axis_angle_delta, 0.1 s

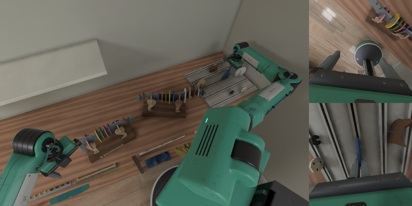R 246 -860 92, 0 0 -100, 91 -42 0, 5. L 477 252 380, -1 0 -100, 0 -100 0, 110. Base. Camera 122 159 994, 37 -41 -83, -78 -62 -4

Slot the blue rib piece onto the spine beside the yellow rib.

right position: 0.1 0.1 1.8; gripper: 0.0
left position: 0.0 0.0 0.0; rotation: -0.99 -0.10 0.00 0.1
base: 0.0 0.0 0.0
